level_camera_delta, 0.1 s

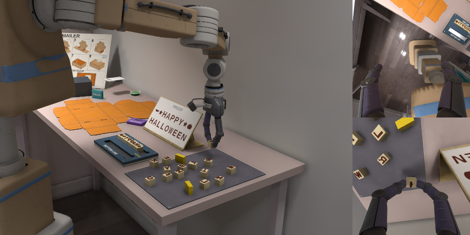R 120 465 1150, 1 100 0, -38 0 93, 17, tips 0 -17 146, 0 16 146. L -518 147 1273, 0 100 0, 90 0 -44, 126, tips 0 75 146, 0 -74 147. Base. Camera 515, 0 32 95, 100 -1 0

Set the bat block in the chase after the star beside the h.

R472488493499473500485t500524487i500465480 L500500500500500500500 B500500500
